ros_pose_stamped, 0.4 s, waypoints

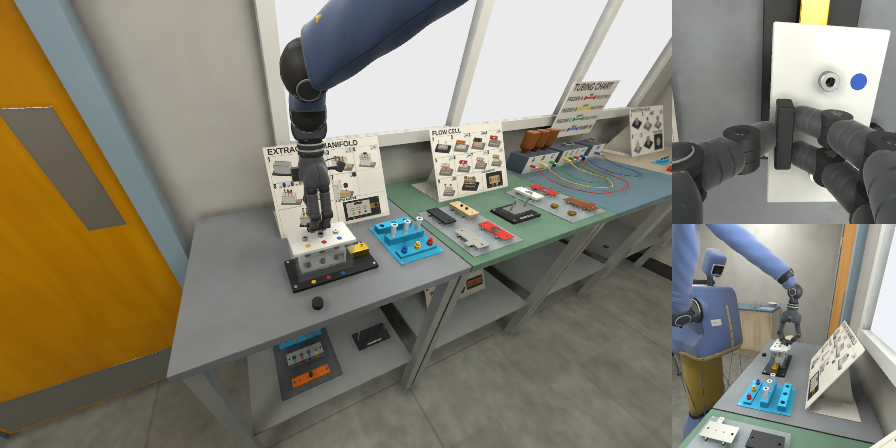R 647 37 1037, -7 -2 -100, -93 -35 8, 6, tips 0 -15 175, 15 13 178, -15 14 178. Base. Head -1 34. Camera 144 -5 1377, 82 -2 -57, -2 -100 0
pose: {position: {x: 0.6465, y: 0.0370, z: 1.0373}, orientation: {x: 0.820, y: -0.571, z: -0.026, w: 0.028}}
gripper: {position: 0.0063}
thumb: {thumb_x: 0.0000, thumb_y: -0.0152, thumb_z: 0.1752}
index: {index_x: 0.0152, index_y: 0.0135, index_z: 0.1776}
middle: {middle_x: -0.0152, middle_y: 0.0137, middle_z: 0.1775}
base: {forward: 0.0000, left: 0.0000, turn_left: 0.000}
head: {pan: -0.023, tilt: 0.599}

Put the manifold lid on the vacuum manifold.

pose: {position: {x: 0.6465, y: 0.0370, z: 1.0373}, orientation: {x: 0.823, y: -0.567, z: -0.024, w: 0.034}}
gripper: {position: 0.0075}
thumb: {thumb_x: 0.0000, thumb_y: -0.0171, thumb_z: 0.1754}
index: {index_x: 0.0152, index_y: 0.0153, index_z: 0.1777}
middle: {middle_x: -0.0152, middle_y: 0.0154, middle_z: 0.1777}
base: {forward: 0.0000, left: 0.0001, turn_left: 0.001}
head: {pan: -0.022, tilt: 0.599}
